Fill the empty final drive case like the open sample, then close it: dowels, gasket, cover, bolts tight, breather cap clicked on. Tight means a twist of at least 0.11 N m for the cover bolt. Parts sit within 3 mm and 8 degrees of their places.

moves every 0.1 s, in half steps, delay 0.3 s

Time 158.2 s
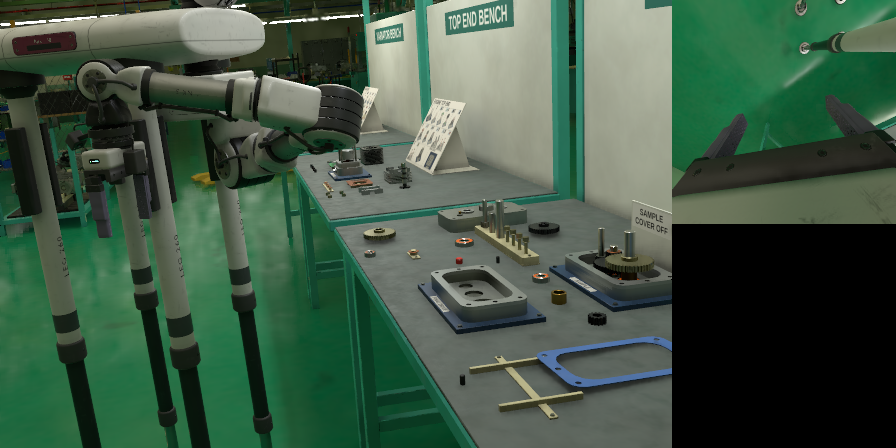C514 R409562527500600500525500597110e497526533

hold
hold
hold
hold
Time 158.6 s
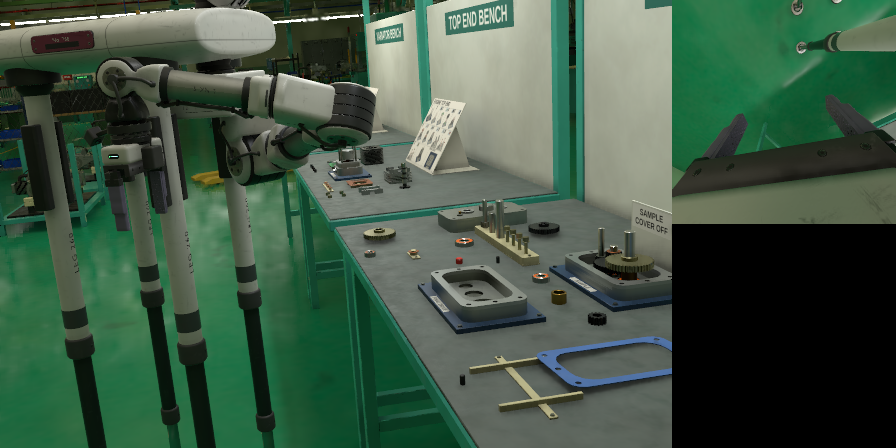C514 R413562532500600500525500597110e500526538

hold
hold
B502499500
B510496500
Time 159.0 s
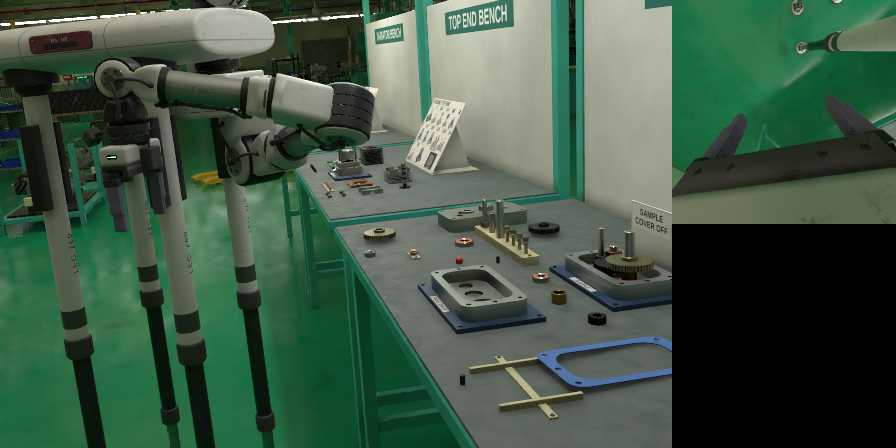C514 R413562532500600500525500597110e500526537

B519491500
B522489500
B515493500
hold
hold
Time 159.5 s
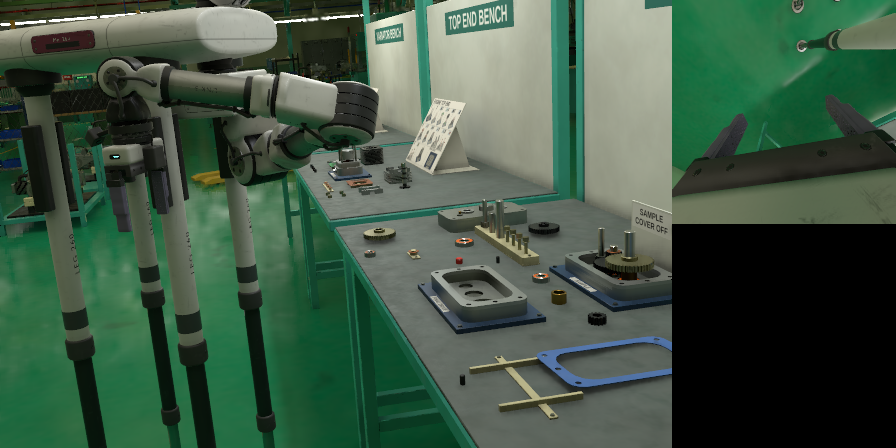C514 R416562530501600500525500597110e503526535

hold
hold
hold
hold
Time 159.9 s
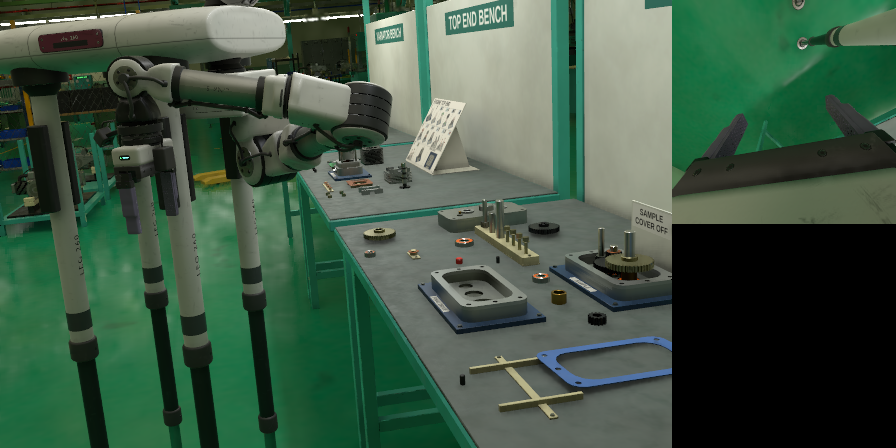C514 R419562527500600500525500597110e506526532

hold
hold
B498501500
B491505500
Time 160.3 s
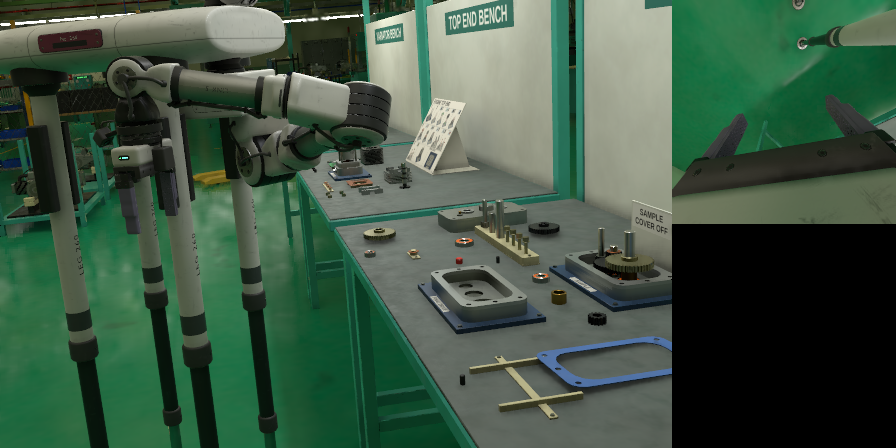C514 R419562527500600500525500597110e506526532

B481510500
B477512500
B484508500
hold
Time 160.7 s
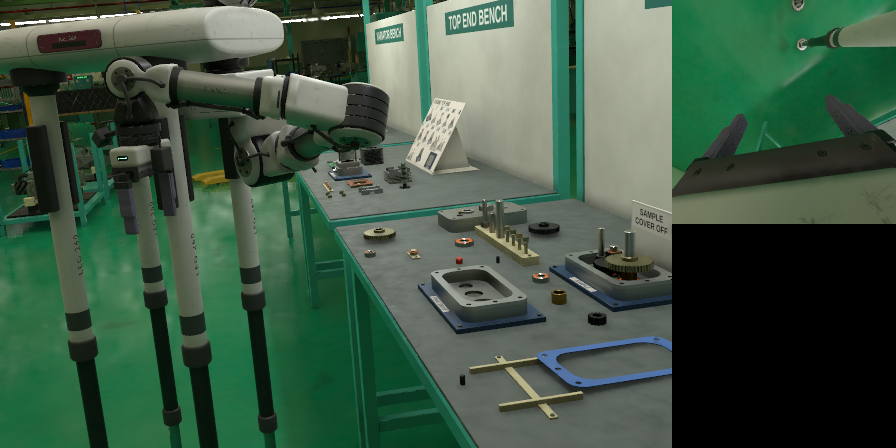C514 R418562528500600500525500597110e505526533

hold
hold
hold
hold
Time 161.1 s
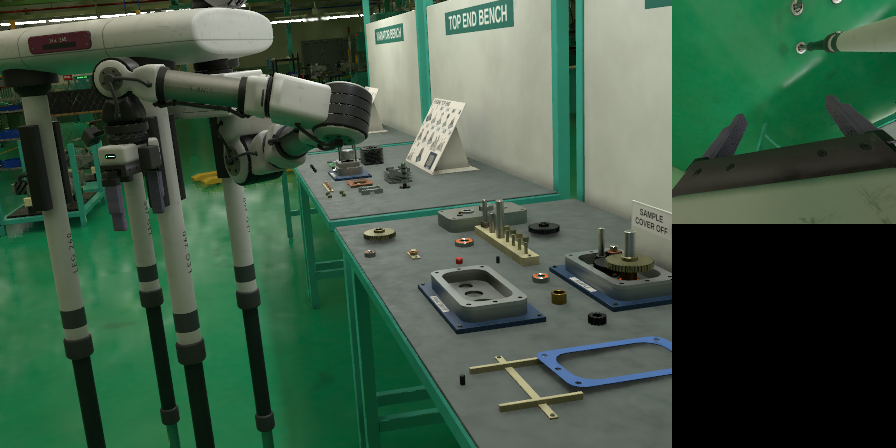C514 R412562533500600500525500597110e499526538

hold
hold
hold
B501499500
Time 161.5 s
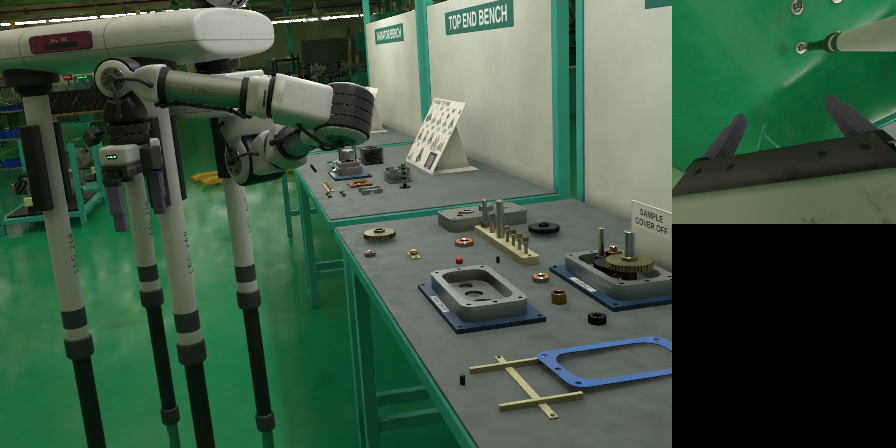C514 R413562532500600500525500597110e500526538

B508496500
B518491500
B522489500
B515493500
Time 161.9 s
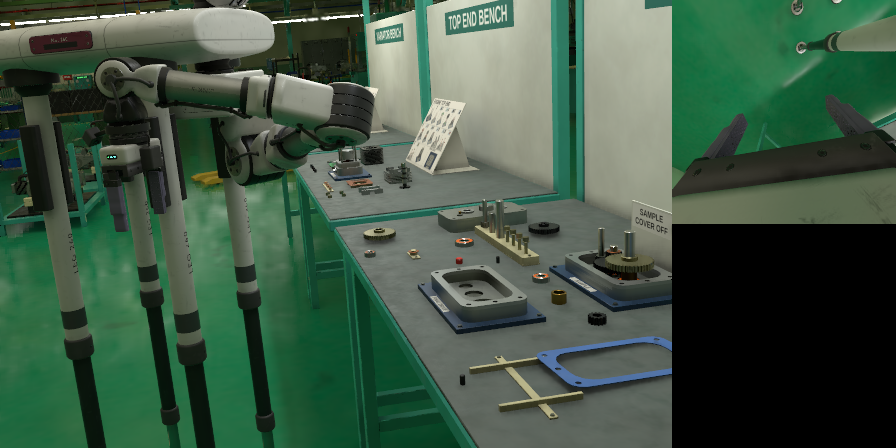C514 R413562532500600500525500597110e500526538

hold
hold
hold
hold
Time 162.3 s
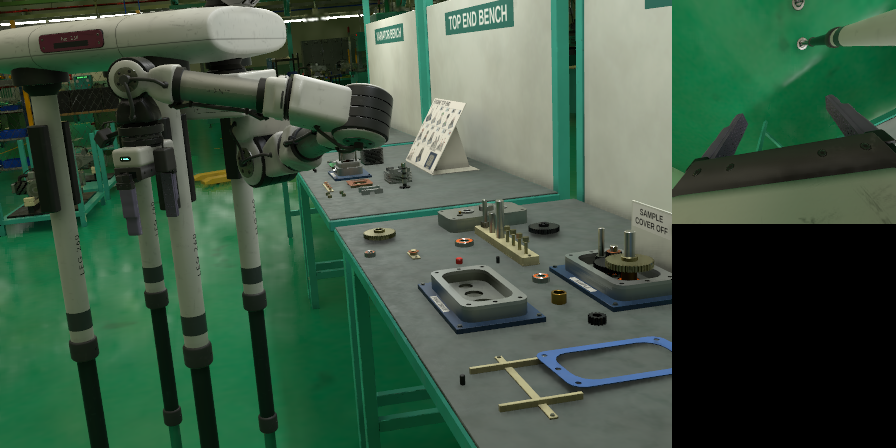C514 R420562526500600500525500597110e506526532

hold
hold
hold
hold
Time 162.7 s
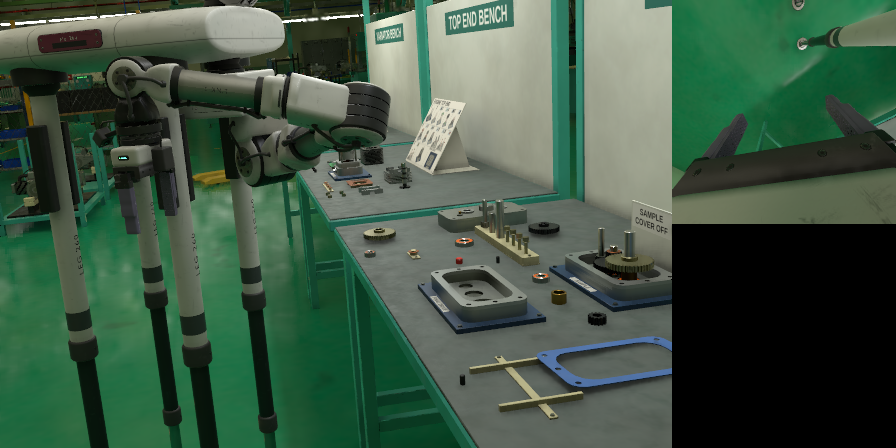C514 R419562527500600500525500597110e506526533

B498501500
B491506500
B483512500
B481513500
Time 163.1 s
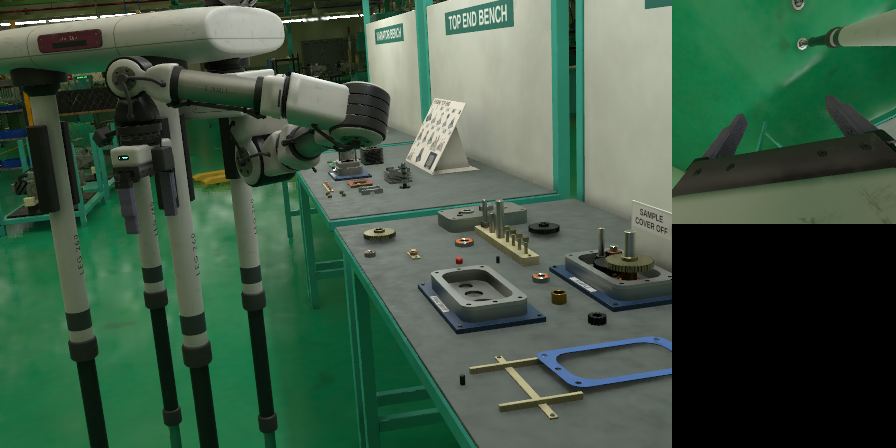C514 R419562527500600500525500597110e506526533

B487509500
hold
hold
hold
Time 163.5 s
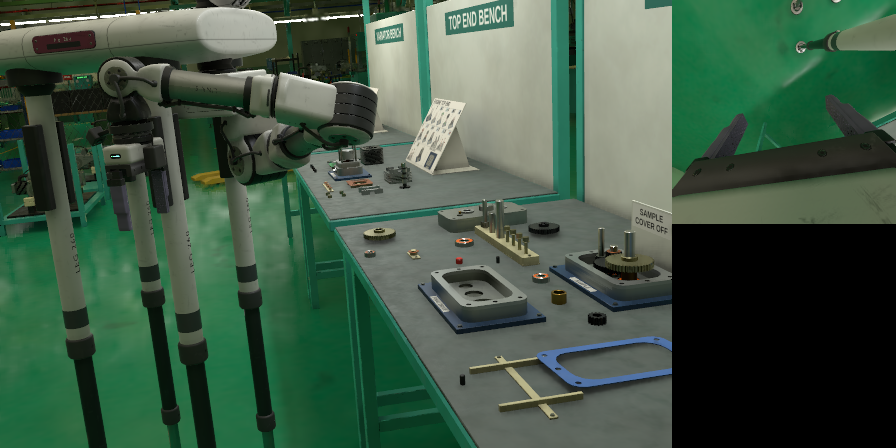C514 R413562534501600500525500597110e500526539

hold
hold
hold
B500499500
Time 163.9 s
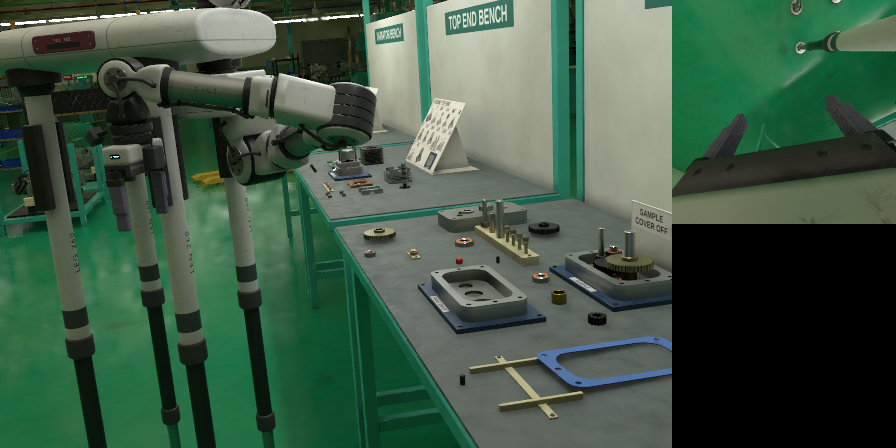C514 R413562534500600500525500597110e501526539

B502493500
B504485500
B504480500
B504483500
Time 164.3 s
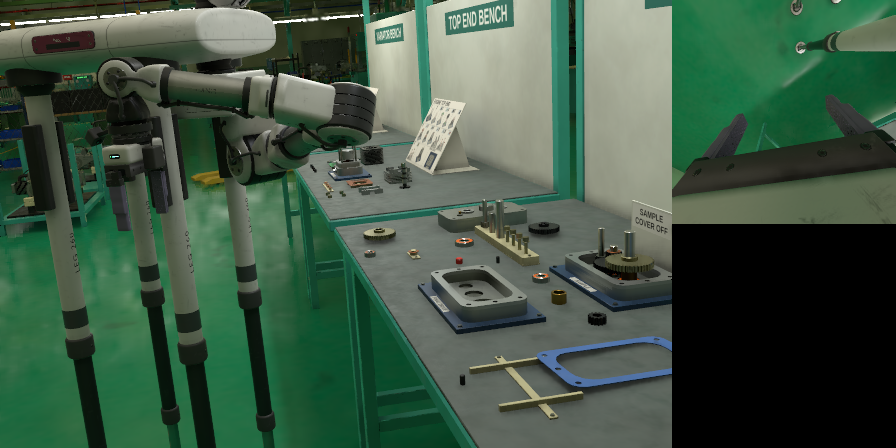C514 R413562533500600500525500597110e501526538

B502491500
hold
hold
hold
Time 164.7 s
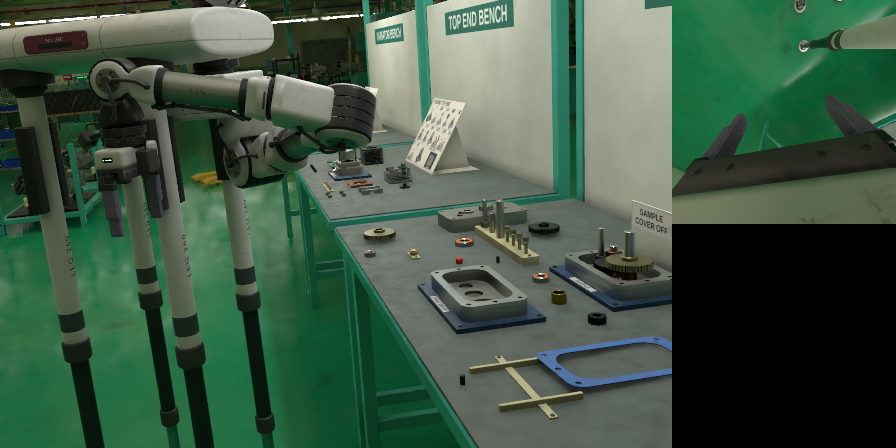C514 R413562525500600500525500597110e500526532

hold
hold
hold
B497502500
B488507500
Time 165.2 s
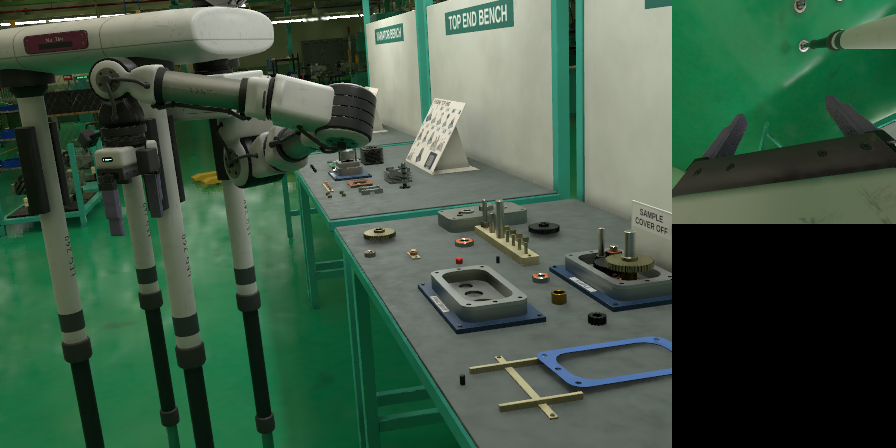C514 R413562526500600500525500597110e500526531

B481511500
B481511500
hold
hold
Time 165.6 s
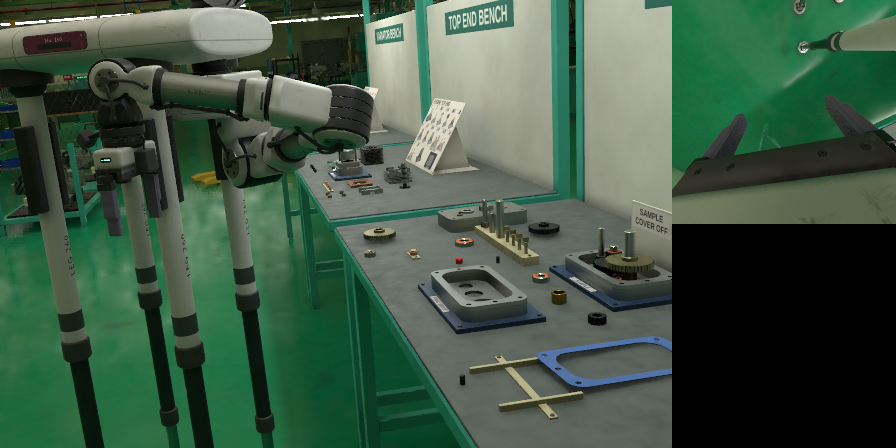C514 R411562528500600500525500597110e499526533

hold
hold
hold
hold
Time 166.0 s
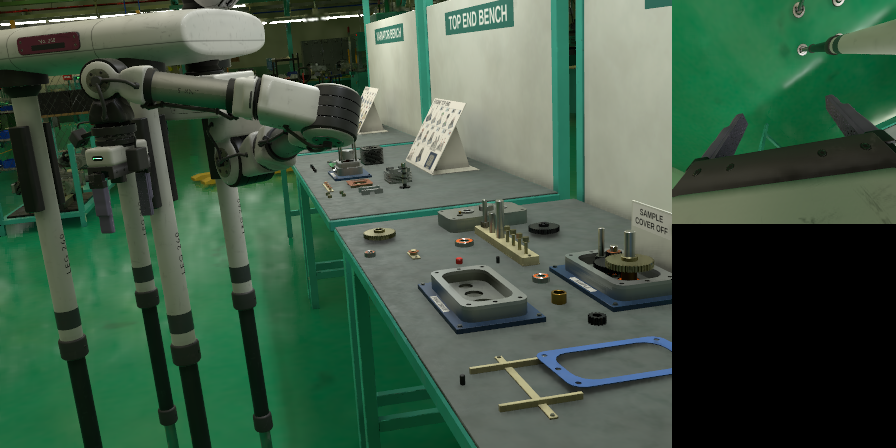C514 R408562531500600500525500597110e495526537

hold
hold
hold
B504498500
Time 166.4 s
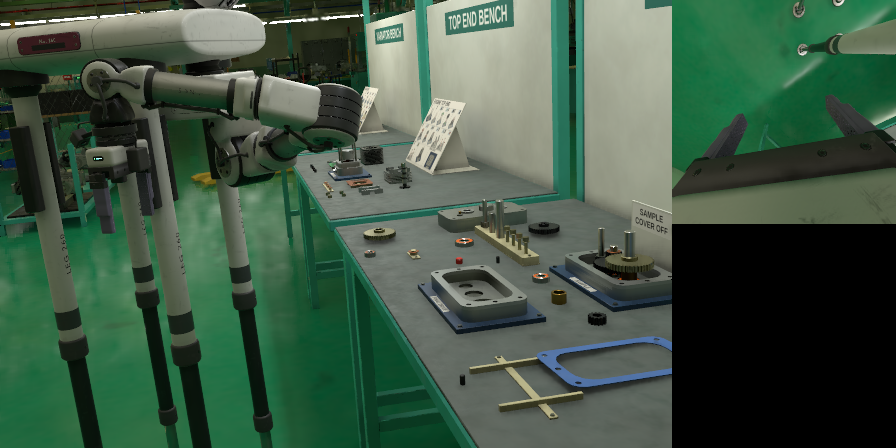C514 R408562531500600500525500597110e495526537

B514494500
B522491500
B521491500
hold
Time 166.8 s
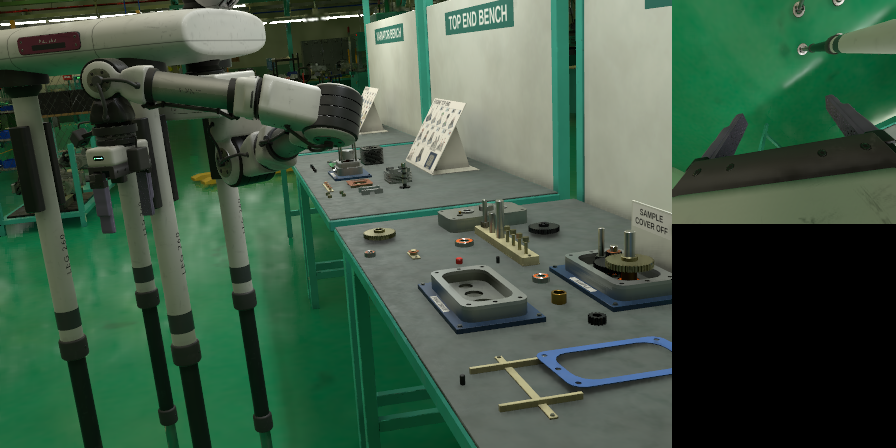C514 R408562531501600500525500597110e495526536

hold
hold
hold
hold
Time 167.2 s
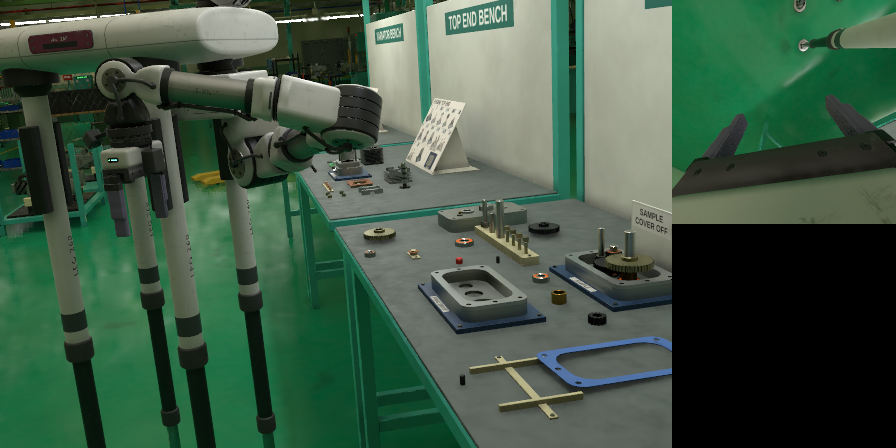C514 R415562525500600500525500597110e502526531

hold
hold
hold
hold
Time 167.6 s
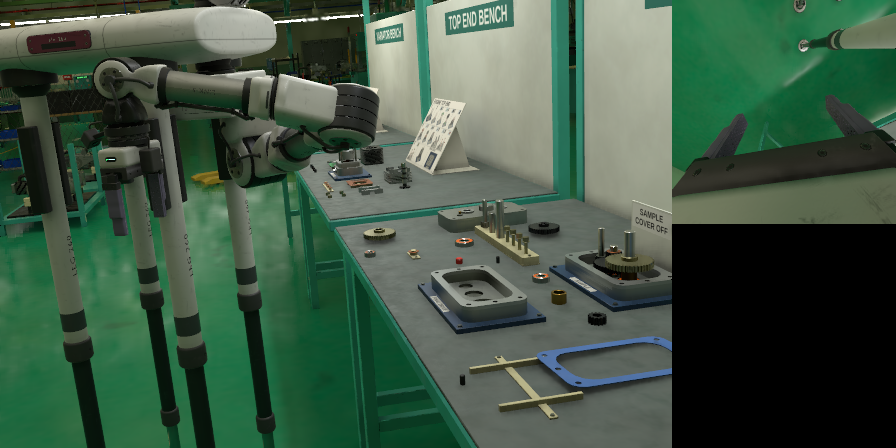C514 R414562526500600500525500597110e501526532

B496502500
B487507500
B479512500
B481511500
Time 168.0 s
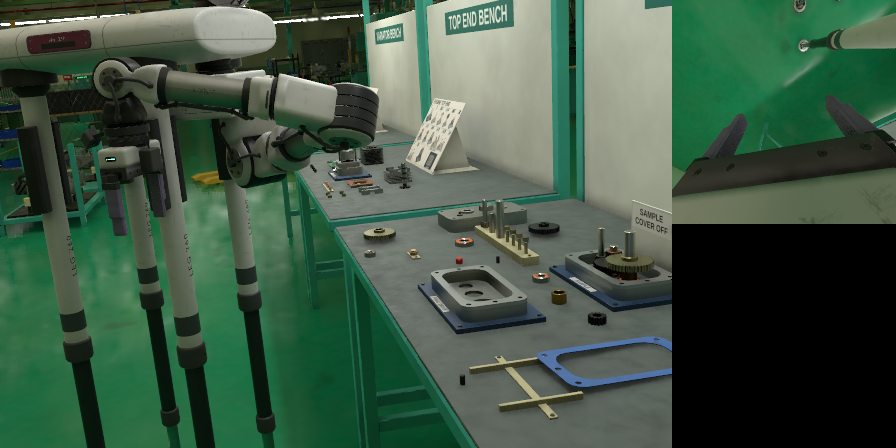C514 R414562526500600500525500597110e501526532

B490506500
hold
hold
hold
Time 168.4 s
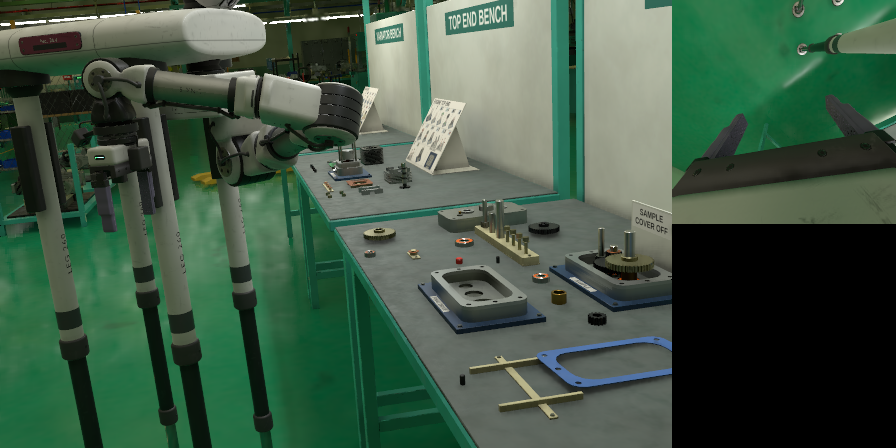C514 R408562533501600500525500597110e496526537

hold
hold
hold
B503497500
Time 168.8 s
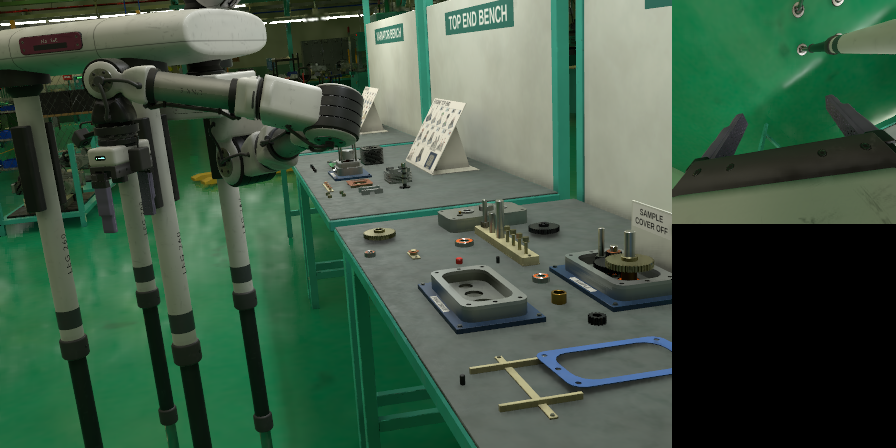C514 R408562532500600500525500597110e495526538

B511491500
B517486500
B516486500
B509493500
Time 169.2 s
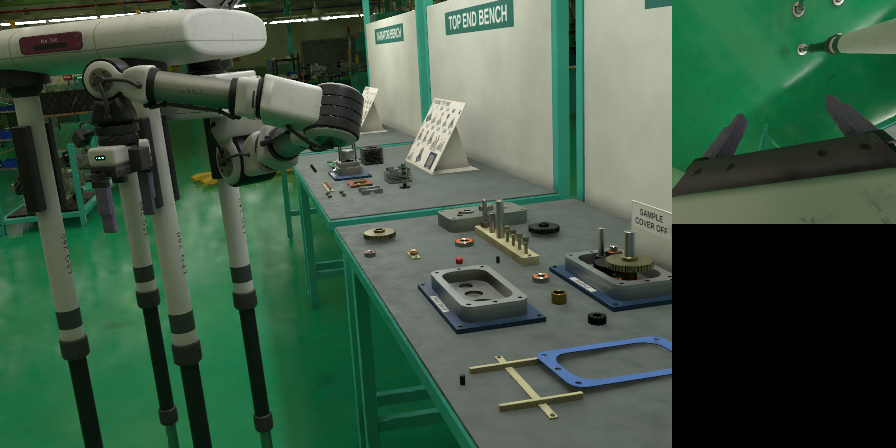C514 R409562531501600500525500597110e497526535

hold
hold
hold
hold
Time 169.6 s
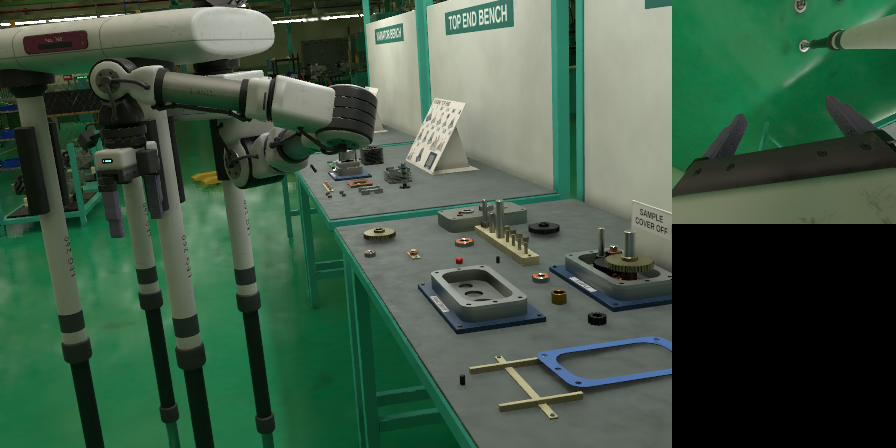C514 R413562525500600500525500597110e500526531

hold
hold
hold
hold
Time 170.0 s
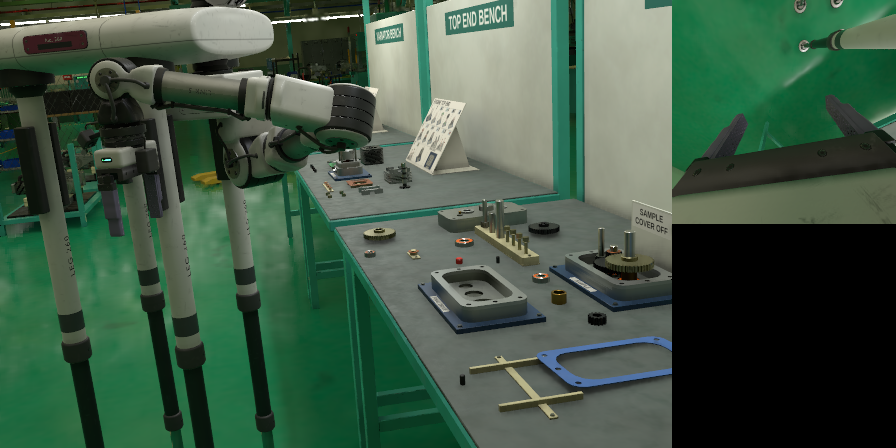C514 R413562526500600500525500597110e500526531

B505499500
B515496500
B523493500
B523492500
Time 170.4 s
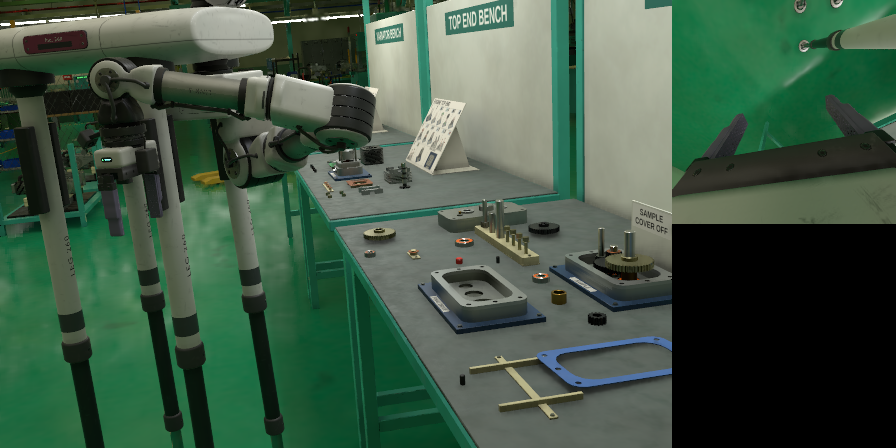C514 R413562526500600500525500597110e500526531

hold
hold
hold
hold
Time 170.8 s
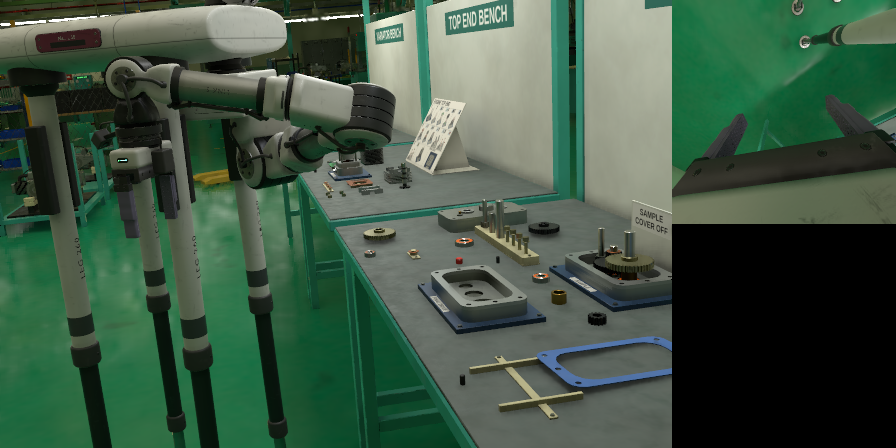C514 R421562520500600500525500597110e508526526

hold
hold
hold
hold
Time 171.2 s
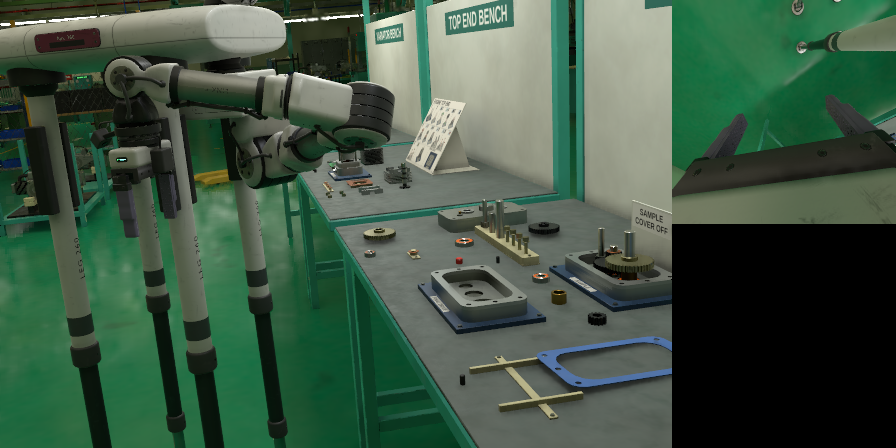C514 R420562521500600500525500597110e507526526

hold
B496501500
B487504500
B479507500
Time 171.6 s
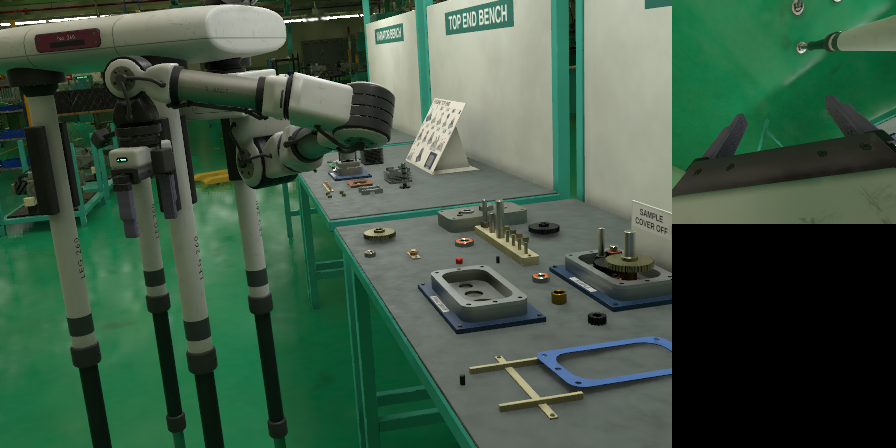C514 R420562521500600500525500597110e508526526

B481507500
hold
hold
hold
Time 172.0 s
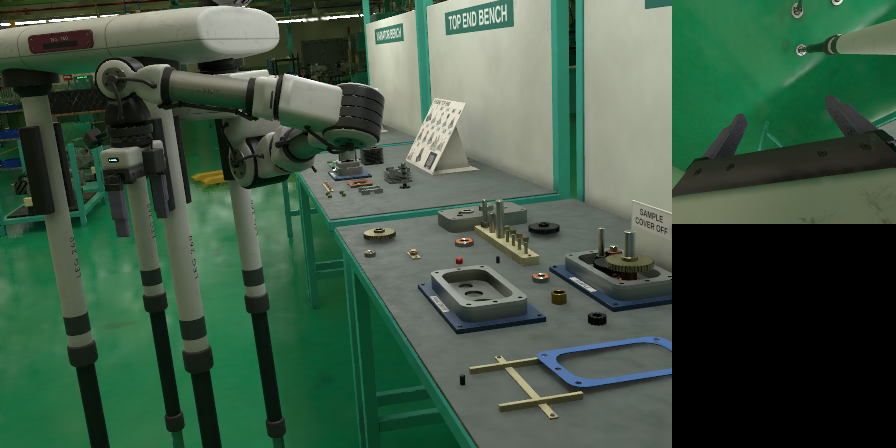C514 R414562525501600500525500597110e501526530

hold
hold
hold
hold
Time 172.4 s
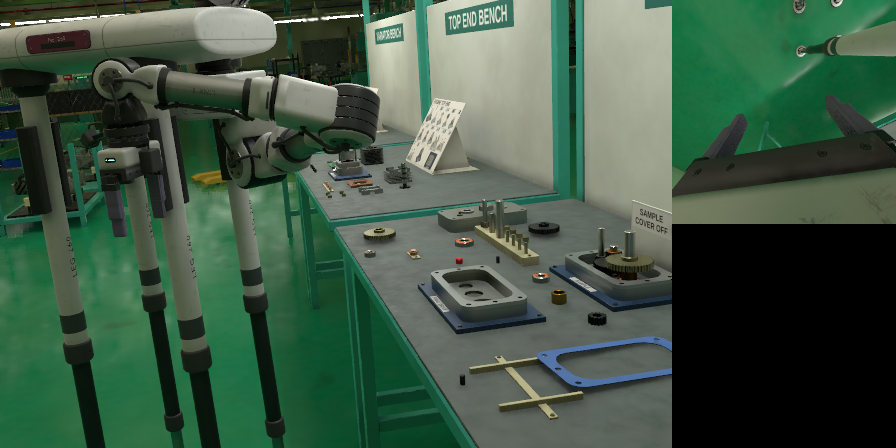C514 R414562525500600500525500597110e501526531

hold
hold
B498504500
B494511500
B490518500
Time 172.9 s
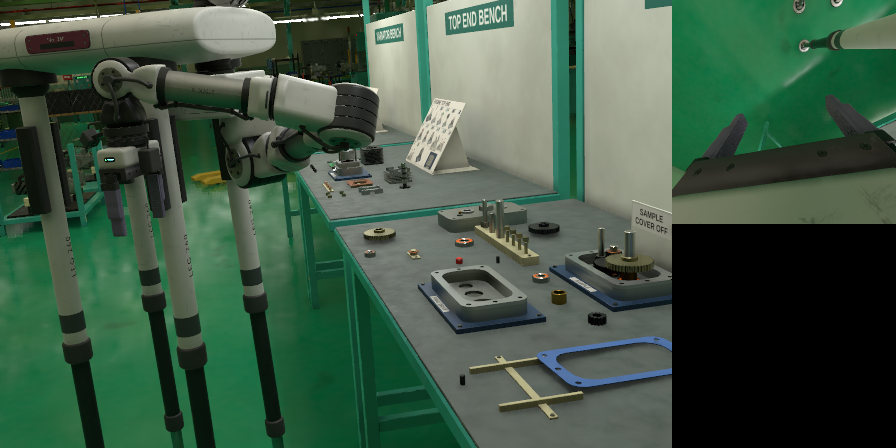C514 R414562525500600500525500597110e501526530

B489518500
B493511500
hold
hold
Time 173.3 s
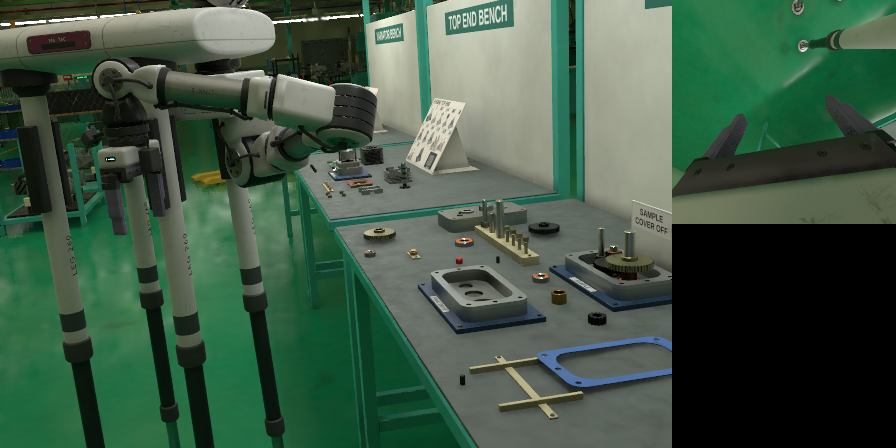C514 R413562531500600500525500597110e500526537

hold
hold
hold
hold
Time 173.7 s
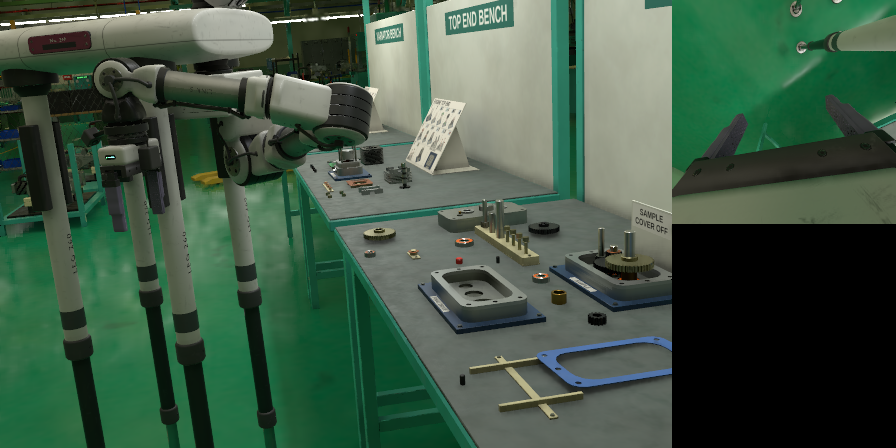C514 R412562532500600500525500597110e499526538

B502499500
B509495500
B518491500
B521490500
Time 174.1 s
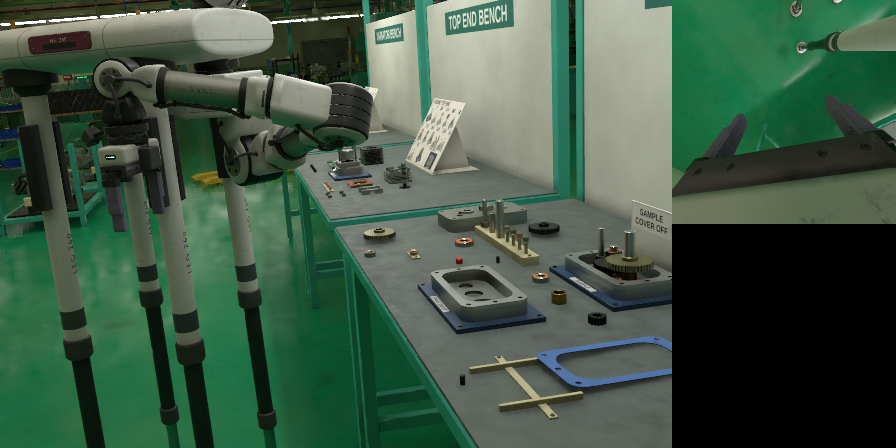C514 R412562533500600500525500597110e500526538

B515493500
hold
hold
hold
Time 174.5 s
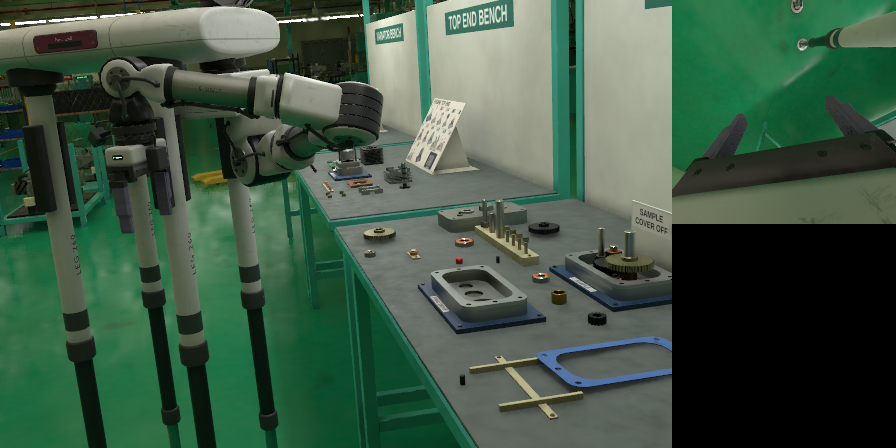C514 R417562528500600500525500597110e504526534

hold
hold
hold
hold
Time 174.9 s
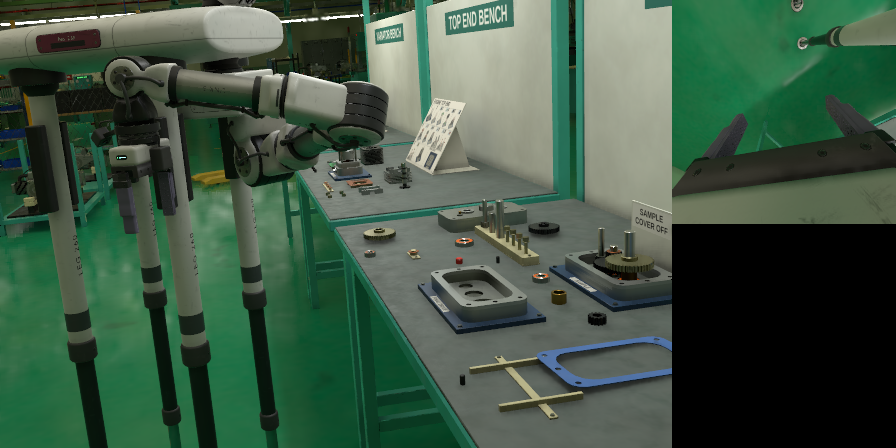C514 R418562527500600500525500597110e506526533

B494501500
B482502500
B471502500
B470502500
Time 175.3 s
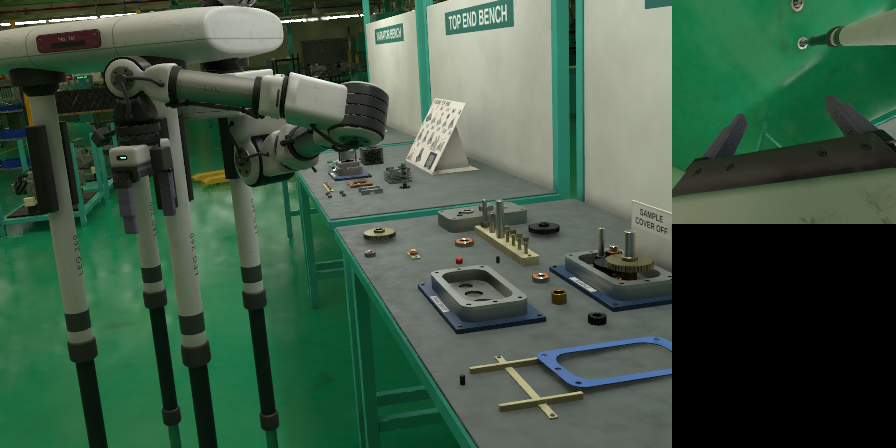C514 R418562527500600500525500597110e506526533

B482502500
hold
hold
hold
